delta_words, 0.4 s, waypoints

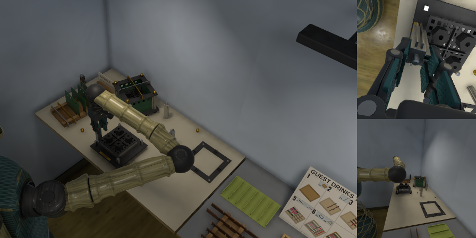R -282 1335 1193, 0 100 1, 68 0 73, 27. Base. Camera 2332, 6 72 69, 100 -8 0

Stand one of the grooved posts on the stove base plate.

R right 79 up 2 near 55 ccw 2 close 27 B500500500
